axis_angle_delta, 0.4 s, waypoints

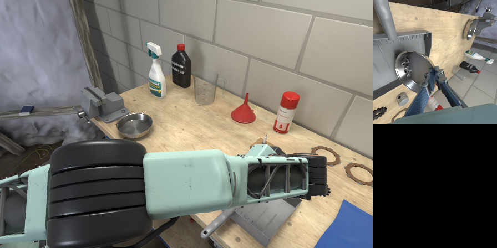R 596 -179 141, 35 66 -67, -29 75 59, 4. Camera 152 -419 657, 54 57 -62, 73 -69 1

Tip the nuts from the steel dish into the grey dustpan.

position: -0.7 -2.6 0.7; rotation: 0.96 -0.27 -0.04 11.8; gripper: 0.0
